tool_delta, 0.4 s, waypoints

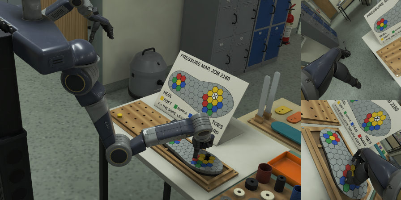R 240 946 1262, 0 100 0, 30 0 95, 22, tips 17 22 107, 16 73 109, 6 44 74, -10 40 66, -21 40 59. L -191 675 1749, 0 100 0, -76 0 -64, 96, tips 15 12 123, 21 -106 124, 4 -106 125, -13 -107 122, -28 -104 102. Base. Camera 1846, 3 49 87, 100 -6 0

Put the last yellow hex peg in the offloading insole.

R633561494500500505499t500500500i500499499m500500500r500500500l499500500 L499500500500500500500 B500500500
